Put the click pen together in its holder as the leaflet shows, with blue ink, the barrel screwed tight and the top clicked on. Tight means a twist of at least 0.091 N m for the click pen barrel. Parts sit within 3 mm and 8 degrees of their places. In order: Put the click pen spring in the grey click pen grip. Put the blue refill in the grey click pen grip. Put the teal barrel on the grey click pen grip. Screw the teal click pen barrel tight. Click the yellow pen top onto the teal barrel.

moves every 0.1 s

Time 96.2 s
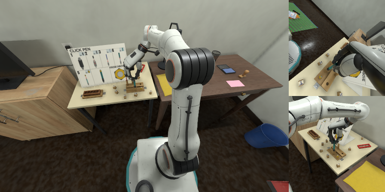C551 R481617387501600498406500467002t520554676i534578678m509576677r486557587l470557578e527539306

R502499498502543500500t502511497i498495498r499501496l500500497
R502499497502543500500
R502499498502541501500t503511497r499501496l500501497
R501499498502539501500
R501500497502536500500
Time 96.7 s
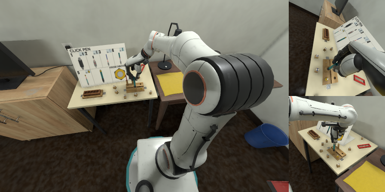C552 R481620383500600498409501542002t520554676i533578678m509576678r486559581l469558574e532534279

R501500497502533499500t504511497r500502498l500501498
R501500498502529499500
R500500498502526499500
R500500498502524500500
R500500498501523500500
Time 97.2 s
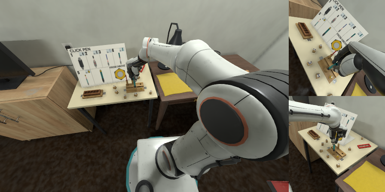C552 R481620383499600499441500581002t521554676i533579678m509576678r486560580l469559572e534533265

R500500499501521499500
R500500499501520499500
R500500499501520499500
R500501499500520499500
R500501499500521499500
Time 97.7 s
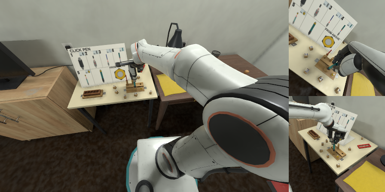C552 R481620383499600499476500597002t521554676i533579678m509576678r486560580l469559572e536533261

R500501499500523498500
R500501499500526498500
R500501500500530499500
R500501500500536499500
R499501501500542498500
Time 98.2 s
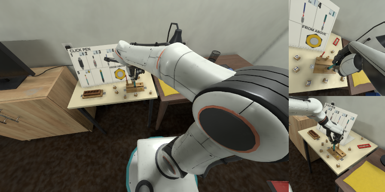C552 R480620383498600500533501594002t521554676i533579678m509576678r486560580l469559572e533533265

R499501501500547498500
R499501501499549498500
R499501501499550498500
R499502501499551498500
R500501501498551499500
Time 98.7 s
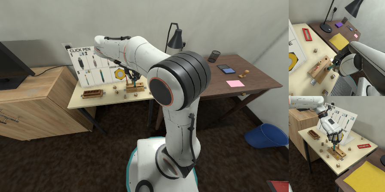C552 R480620383499600502596500530002t521554676i533579678m509576678r486560580l469559572e516538286

R501501502498548499500
R501502502498536499500
R500502500499517499500
hold
R501501499499500500500
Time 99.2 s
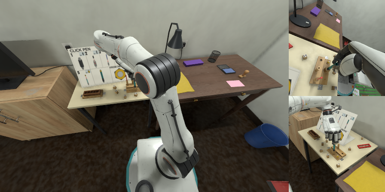C552 R480620383500600501599500488002t521554676i533579678m509576678r486560580l469559572e507546299

hold
Rt504510497i499494498r500501499
Rt502505498i500497499m500498499
R501500499t499500500i500501500m500501500r500499500
Rt500499500r500499500
Rt500498500i499502500m500502500
R502499499500488500500t500498500i500502500m500502500
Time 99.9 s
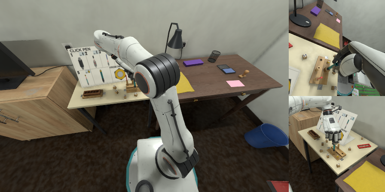C552 R480621384500600500600500490006t521552676i533581678m509578678r486560580l469559572e507546300

R502499499500469500500t500497500i500503500m500504500
R502498498500456501500t500494500i500506500m500509500r500500505l500499502
R501498497500451501500t500496500i500504500m500507500r500499505l501497507
R501497497501450501500r500498510l501498505
R501497497501450502500l501498508
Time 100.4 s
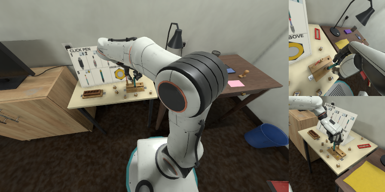C552 R480621383501600498573501568018t521547676i534586678m509586678r486558588l469557578e520536281

R502497498501451502500r500499507
R503498498502451502500r500500503l501499506
R503498498502454502500r500500503l500500503
R502497498502461502500
R502497499501469502500
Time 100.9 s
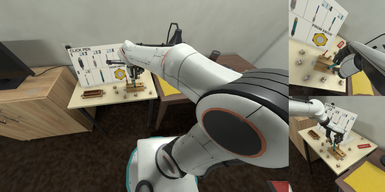C552 R480621382501600499499501600018t521547676i534586678m509586678r486557594l469556585e534533264

R503498500501473502500l501500500
R503498500501477502500
R502498500501478502500
R502498500501480502500
R502498501501480501500
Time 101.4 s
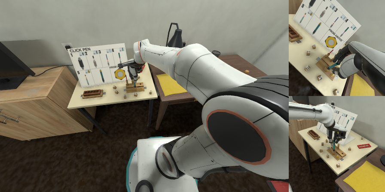C552 R481621382501600499462501592018t521547676i534586678m509586678r486557594l470556585e535533261

R502499501500480501500
R501500500500480501500
R501499500500478501500
R501498500500477501500
R502499501499474502500
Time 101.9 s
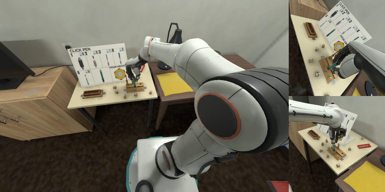C552 R481620383501600500425500566018t521547676i534586678m509586678r486557594l470556585e534533266

R502499501499472502500
R501499501499469501500
R501499501500465501500
R501499501499462501500
R501500501499460501500
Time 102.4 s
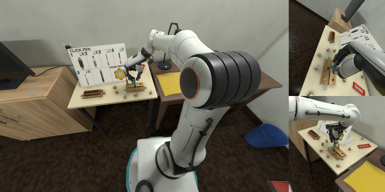C551 R481617387500600501400500508018t521547676i534586678m509586678r486557594l470556585e532532287

R501500502498459500500
R501500501498458500500
R500500501498458500500
R500500501498460500500
R499500501498470499500
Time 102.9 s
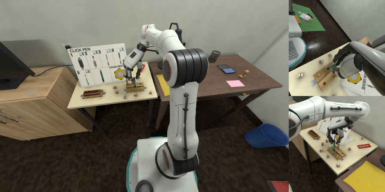C552 R481620384499600502419500442018t521547676i534586678m509586678r486557594l470556585e526545306

R499500500498485499500
hold
hold
hold
Rt500504500i500495500m500496500
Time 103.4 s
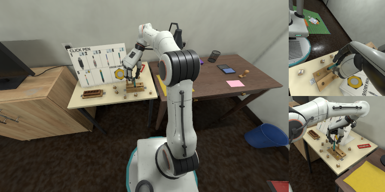C552 R481620384500600500427500432018t521547676i534586678m509586678r486557594l470556585e524548310

hold
Rt500504500i500494500m500495500
Rt500504500i500494500m500495500
Ri500494500m500495500
Rt500504500i500494500m500495500
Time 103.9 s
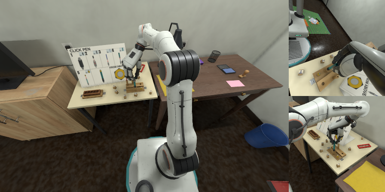C552 R481620384500600500427500432005t521552677i534577679m509579678r486557594l470556585e524548310

Rt500501500i500498500m500499500
Rt501506498i499498499m500499499r500500499l500500499
Rt501511496i498496497m499497497r500500496l500500496
Rt502513496i498494497m499495497l501500496
R501499499500508500500t502511497r500500496l501501496
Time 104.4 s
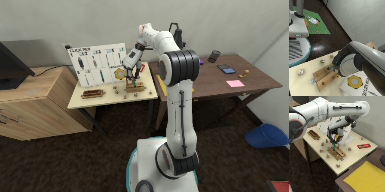C552 R481621384500600500426500433002t521554676i533576678m509579677r486557590l470556581e524548310

R502499498500524500500m500494498r499500496l501501496
R502498498501537500500r499500496
R502498498501542500500i499494498r500501496l500501497
R502499498501543500500r500501496l500501497
R502499498502543501500
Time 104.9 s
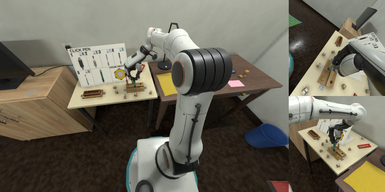C551 R481617387501600498400501496001t521554676i534576678m509578677r486558584l470558576e530535298

R502499497502541501500r500501496l500501497
R502499497502539500500
R501499498502536500500
R500499498502534500500t501511496r499502498l500501499
R500499498502529499500
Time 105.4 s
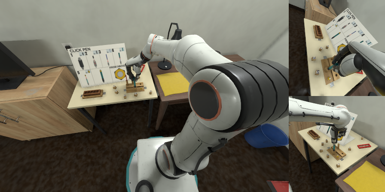C552 R481621383500600498420501560001t521554676i534576678m509578677r486560580l469559573e533533272

R501500498502527499500
R501500499502524499500
R500499499502523499500
R500500499501521500500
R500500499501520500500
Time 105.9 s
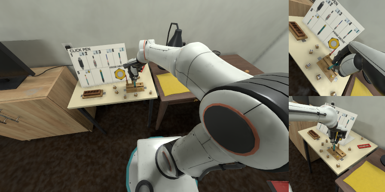C552 R481621383499600499454500589001t521554676i534576678m509578678r486560580l469560573e535533263

R500500499501520499500
R500500499500520499500
R500501499500520499500
R501501499500522498500
R500501499500525498500
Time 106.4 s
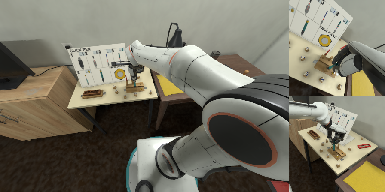C551 R481617386499600499492500600001t521554676i534576678m509578678r486560580l469560573e536529265

R500501500500528499500
R500501500500534499500
R500501500500542498500
R499501501500547498500
R499501501499550498500
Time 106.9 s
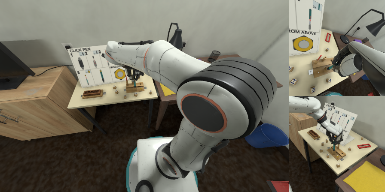C552 R480621383499600501562500579001t521554676i534576678m509578678r486560580l469560573e528533271

R499501501499549498500
R499502501499549498500
R500502501498550499500
R501501502498549499500
R501502502498541499500
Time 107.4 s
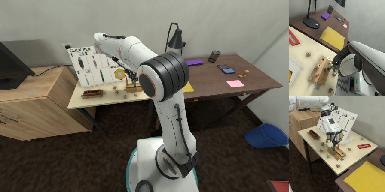C552 R480621384500600501600500499001t521555676i534576678m509578678r486560580l469560573e510543294

R500502500499520500500
R501502499499506500500
hold
hold
R501500499t501506498i499497499m500496498
Rt500501500i500499500m500499500
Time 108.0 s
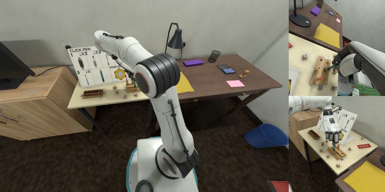C552 R480621384500600500599500488002t521554676i534576678m509578677r486560580l469560573e507546300

Rt500499500i500501500m500501500
R501500499500496500500t500499500i500502500m500502500
R501500499500480500500t500498500i500503500m500503500
R502499498500462501500t500498500i500503500m500503500
R502497497500453501500t500494500i500510500m500507500r500498503l500499502
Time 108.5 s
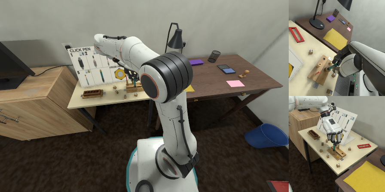C552 R480621383500600499597500526009t520551676i534579678m509582678r486560580l469560573e511542293

R501497497501451501500t501494500i500508500m500505500r500497509l501497507
R501498497501449501500t501496500r500500507l500498504
R502497497501449501500t501499500r500499504l501498507
R502497497501450501500r500500503l501499506
R502497498501452502500
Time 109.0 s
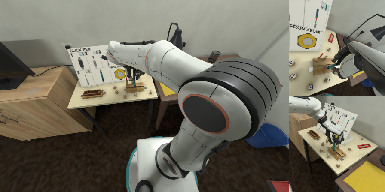C552 R480621383501600498536501593019t521546676i534587678m509586678r486558589l469556582e528533271

R503497499501458502500r500500503
R503497499502464502500r500500503l501500501
R502498499502470502500r500500503
R502498500501475502500r500500503
R502497501501478502500
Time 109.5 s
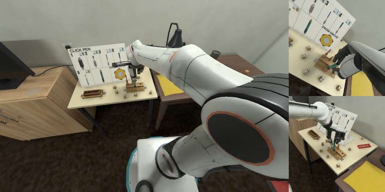C552 R481621382501600499477501597019t521546676i534587678m509586678r486557593l470556584e535533262

R502498501501479502500
R502498500500480502500
R502498500500481501500
R502499500500480501500
R502499500500479501500
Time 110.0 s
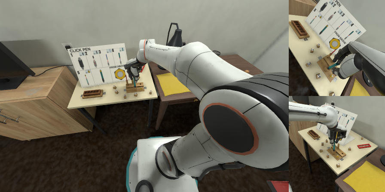C552 R481621382501600500446501584019t521546676i534587678m509586678r486557594l470556584e535533263

R501499501500478501500
R501498501500476502500
R501499501499473502500
R501498501499471501500
R501499501499467501500
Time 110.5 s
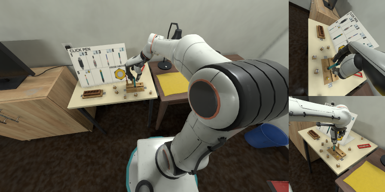C552 R481621383501600501410500544019t521546676i534587678m509586678r486557594l470556584e533533273

R501499501499465501500
R501499501499462501500
R501499501499459500500
R501500501498458500500
R500500501498458500500
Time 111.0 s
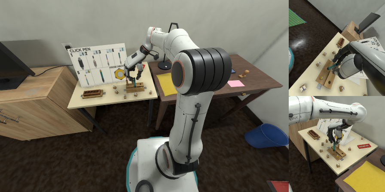C551 R481617387500600502404500471019t521546676i534587678m509586678r486557594l470556584e530535298

R500500501498457500500
R500499501498461500500
R500500501498476499500
R500500500498492499500
hold
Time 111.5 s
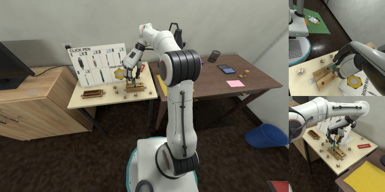C552 R481620384499600501427500431019t521546676i534587678m509586678r486557594l470556584e524548310

hold
Ri500498500m500498500
Rt500503500i500495500m500496500
Rm500496500
Rt500503501i499495500m500495500
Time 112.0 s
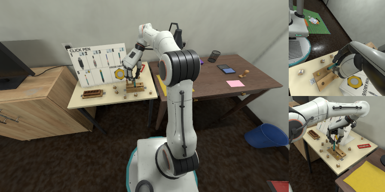C552 R481620384500600500427500432012t522549676i534582678m509583678r486557594l470556584e524548310

Rt500503500i499495500m500495500
Rt500503500i500495500m500495500
Rt500505500i500495500m500495500
Ri500494500m500495500
Rt500501499i499499499m500499499
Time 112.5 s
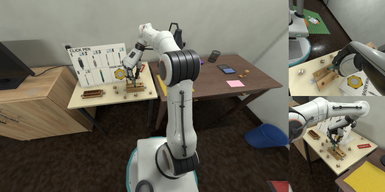C552 R481620384500600500427500432004t522551677i534576679m509576679r486557594l470556584e524548310

Rt500506497i499497498m500498498r500500497l500500498
Rt501512496i499496497m499496497r500500496l500500496
Ri499495498r500500496l501500496
R501498499500502500500i499495498r500500496l501501496
R501499499500515500500t501510497i498494498m500495498r500500496l501501496
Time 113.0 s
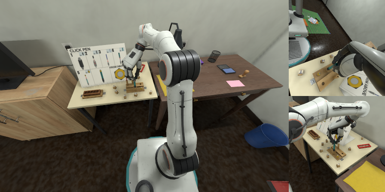C552 R481621384500600500424500435002t522553676i534576678m508577677r486557588l470557579e524548310

R502499498500530500500r500501496
R502498497500539500500r500501496l500501497
R502498498501543500500i499494498r500501496l500501497
R502499498502543500500
R502499498502543500500r499501496l500501497
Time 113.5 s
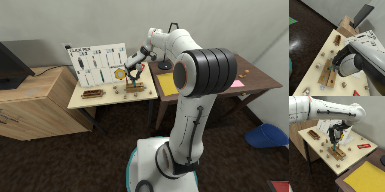C551 R481617387501600498400501503002t521553676i534576678m509577677r486558583l470558574e530534295

R502499497502540501500
R501499497502538501500
R501499498502535500500m500494498r500502499l500501499
R501499498502532499500
R500499498502529499500
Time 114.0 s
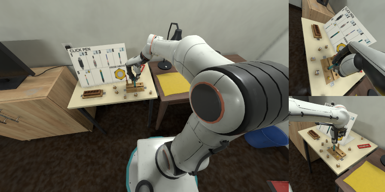C552 R481621383500600498423501564002t522553676i534576678m509576678r486560580l469560572e533533271

R500500498502526499500
R500500498502523500500
R500500498501522500500
R500500499501521499500
R500500499501520499500
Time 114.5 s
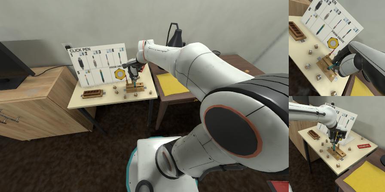C551 R481617387499600500456500590002t522553676i534576678m509576678r486560580l469560572e535529266

R500500499500520499500
R500501499500520499500
R500501499500521499500
R500501499500523499500
R500501499500526498500
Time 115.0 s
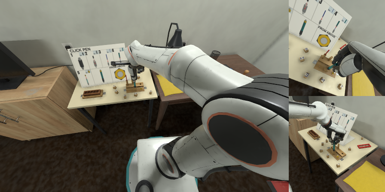C551 R481617386499600500495500600002t522553676i534576678m509576678r486560580l469560572e535529265

R500501499500530498500
R500501500500538498500
R499501501500544499500
R499501501500548498500
R499501501499550498500
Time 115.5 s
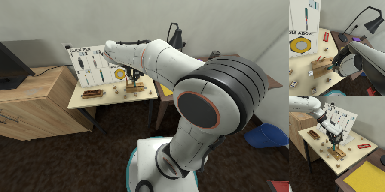C552 R480621383499600501567500574002t522553676i534576678m509576678r486560580l469560572e526534273

R499502501499550498500
R500502501498550499500
R500502501498551499500
R500502502498549499500
R500502501498532499500
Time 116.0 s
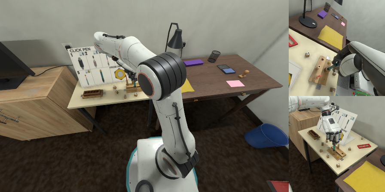C552 R480621384500600501600500500002t522553676i534576678m509576678r486560580l469560572e509544296

R500502500499513500500
R501501499499503500500
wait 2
Rt501509497i499496498m499495497
R502500499t500504499i499498499m500498499
Rt500499500i500501500m500501500
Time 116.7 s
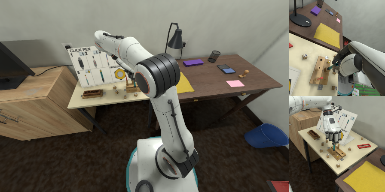C552 R480621384500600500599500488001t522553676i534576677m509576677r486560580l469560572e507546300

R501500499500497500500t500499500i500501500
R501500499500480500500t500498500i500502500m500502500
R501499498500462500500t500498500i500502500m500503500
R501498497500453501500t500496500i500505500m500506500r500500501l500500501
R501497497501450501500t500494500i500508500m500509500r500497504l500499502
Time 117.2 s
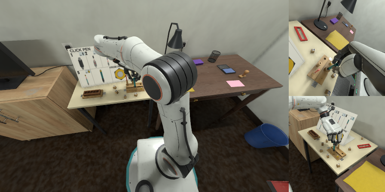C552 R480622383500600499594500535009t521549676i534580678m509580678r486560580l469560572e514540288

R502497497501450501500t500496500m500507500r500497509l501497507
R502497497501450501500t500499500m500503500r500499506l502495507
R502498498501451502500r500499504l501498507
R502498498501452502500r500500503
R503497498502458502500l500501504
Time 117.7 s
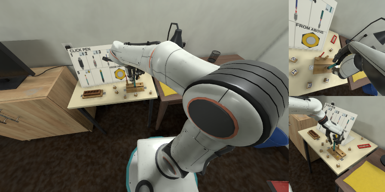C552 R480622383501600498527502596019t521546676i534586678m509586678r486557589l469556581e531533268

R503497499502465502500r500500503
R502497499501471502500r500500503
R502498500501476502500r500500503l501499501
R502498501501479502500
R502498501501480502500
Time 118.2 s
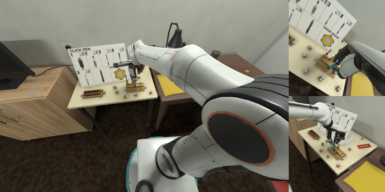C552 R481621382501600499474501596019t521546676i534587678m509586677r486557593l470555584e535533261

R502498500500480502500
R502498500500480501500
R502499500500480501500
R501499500500479501500
R501499501500478501500
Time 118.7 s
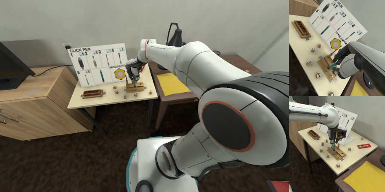C552 R481621383501600500439501579019t521546676i534587678m509586677r486557593l470555584e534533264

R501499501500477502500
R502499501499473502500
R502498501499470501500
R501499501499468501500
R501499501499465501500
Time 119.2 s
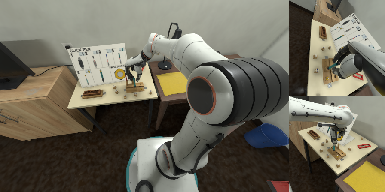C552 R481621383501600501408500538019t521546676i534587678m509586677r486557593l470555584e532534276

R501499501499462501500
R501500501499459501500
R500500501498458500500
R500500501498457500500
R500500501498458500500
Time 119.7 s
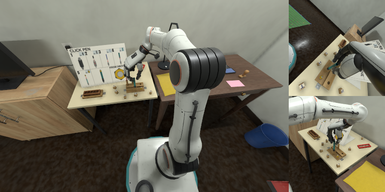C552 R481621383500600502407500464019t521546676i534587678m509586677r486557593l470555584e528541299

R500500501498460500500
R499499500498474499500
hold
R501499499
hold
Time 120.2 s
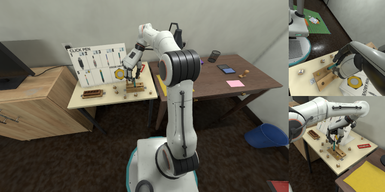C552 R481621384500600501427500432019t521546676i534587678m509586677r486557593l470555584e524548310

Rt500501500i500499500m500499500
Rt500504500i500496500m500496500
hold
Rt500503500i500496500m500496500
Rt500503500i500496500m500496500
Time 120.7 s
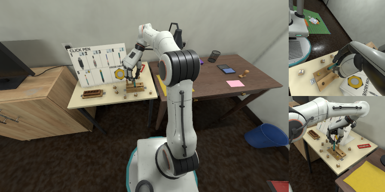C552 R481621384500600500427500432011t522550676i534583678m509582678r486557593l470555584e524548310

Rt500503500i500496500m500496500
Rt500503500i500496500m500496500
Rt500503500i500496500m500495500
R501499499500502500500t500499500i500496500m500501500
R501499499500515500500i499495500m500501500
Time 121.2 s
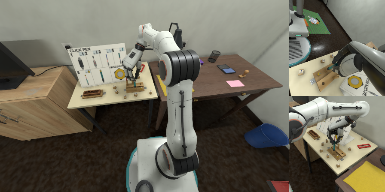C552 R481621384500600500427500432004t522552677i534578678m509578678r486557593l470555584e524548310

R502500498500530500500t500505499i499499500m500498499
R502499498501539500500t501511497i499498498m500494498r500500496l500501497
R502499498501542500500t502515496i499498498m499493497l501500496
R502499498502543501500i499496498r500500496l501501496
R502498498502543501500t501512496m499493497r500500496l501501496
